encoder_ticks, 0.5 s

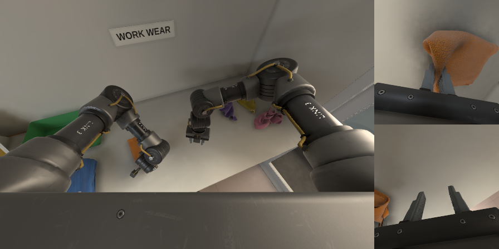R joints 85 5 -113 104 -68 -10 17, 424 -52 132, 0 0 -100, -18 -98 0, 49. L joints 74 3 -140 118 -80 -48 164, 360 217 39, 36 24 -90, 75 51 43, 11. Torso joints 843. Base. Head 0 56. Camera 122 0 747, 56 0 -83, 0 -100 0
3019,2110,765,3226,1271,1934,2245,49,2892,2080,450,3393,1139,1499,3918,11,843,0,0,2048,2047,2685

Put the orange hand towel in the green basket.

3019,2110,765,3226,1272,1934,2245,49,2969,2160,497,3456,1184,1544,3820,7,844,0,0,2048,2048,2684
